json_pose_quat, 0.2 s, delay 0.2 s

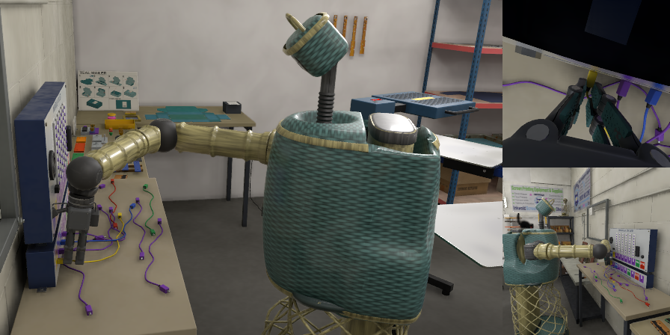R 664 250 57, 14 7 -99, 41 -91 0, 11. Base. Camera 46 1353 694, 14 -95 -30, -99 -16 5
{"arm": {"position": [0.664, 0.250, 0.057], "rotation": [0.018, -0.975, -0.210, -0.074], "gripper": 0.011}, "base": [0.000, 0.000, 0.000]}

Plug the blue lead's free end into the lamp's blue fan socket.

{"arm": {"rotation": [0.017, -0.975, -0.209, -0.075], "gripper": 0.024}}
